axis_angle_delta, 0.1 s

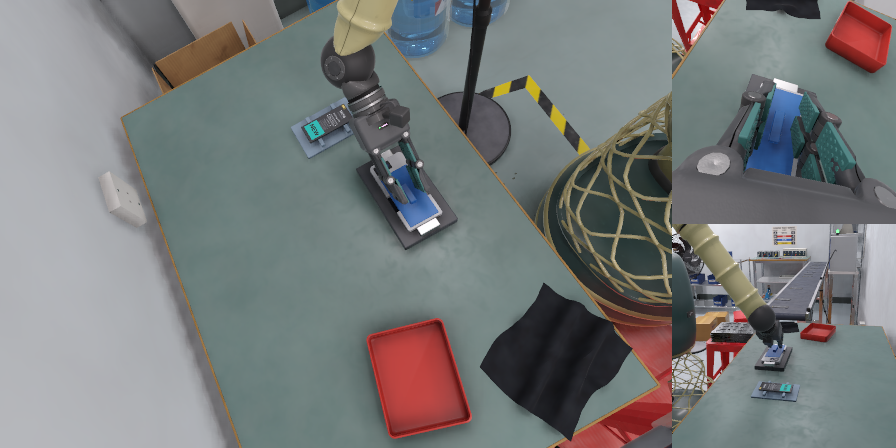R 668 -223 75, 1 77 -64, 100 -1 0, 30. Camera 827 62 770, -2 -39 -92, -87 47 -18

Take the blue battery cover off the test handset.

position: 0.1 0.0 -0.9; rotation: -0.33 -0.76 -0.56 0.1
